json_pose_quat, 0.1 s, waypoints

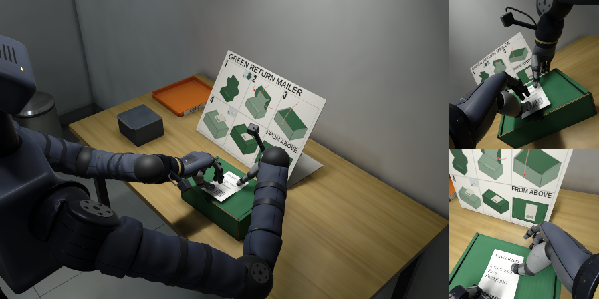R 610 -159 80, -20 58 -79, 96 -3 -27, 45, tips 17 6 124, 15 88 126, 7 43 75, -10 40 66, -21 39 60. L 501 -120 114, 42 -14 -90, -90 3 -43, 9, tips 15 -35 124, 24 -60 125, 6 -58 125, -10 -41 66, -21 -39 59. Base. Camera -173 -785 963, 58 54 -61, 68 -73 1
{"right": {"position": [0.610, -0.159, 0.080], "rotation": [0.301, -0.706, -0.629, -0.126], "gripper": 0.045, "thumb": [0.017, 0.006, 0.124], "index": [0.015, 0.088, 0.126], "middle": [0.007, 0.043, 0.075], "ring": [-0.010, 0.040, 0.066], "little": [-0.021, 0.039, 0.060]}, "left": {"position": [0.501, -0.120, 0.114], "rotation": [0.106, -0.668, 0.709, -0.201], "gripper": 0.009, "thumb": [0.015, -0.035, 0.124], "index": [0.024, -0.060, 0.125], "middle": [0.006, -0.058, 0.125], "ring": [-0.010, -0.041, 0.066], "little": [-0.021, -0.039, 0.059]}, "base": [0.000, 0.000, 0.000]}

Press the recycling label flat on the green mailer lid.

{"right": {"position": [0.611, -0.159, 0.076], "rotation": [0.294, -0.709, -0.628, -0.128], "gripper": 0.031, "thumb": [0.015, 0.016, 0.124], "index": [0.015, 0.088, 0.125], "middle": [0.007, 0.043, 0.074], "little": [-0.022, 0.039, 0.060]}, "left": {"position": [0.525, -0.120, 0.113], "rotation": [0.117, -0.666, 0.703, -0.220], "gripper": 0.008, "thumb": [0.015, -0.036, 0.124], "index": [0.023, -0.061, 0.125], "ring": [-0.010, -0.041, 0.065]}, "base": [0.000, 0.000, 0.001]}
